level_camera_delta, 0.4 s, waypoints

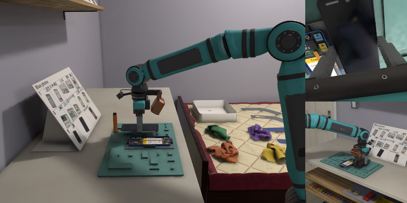R -59 425 1063, 0 100 1, -1 -1 100, 75. Base. Camera 1274, 0 29 96, 100 1 0

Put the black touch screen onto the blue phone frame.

R541502413499499500498 B500500500
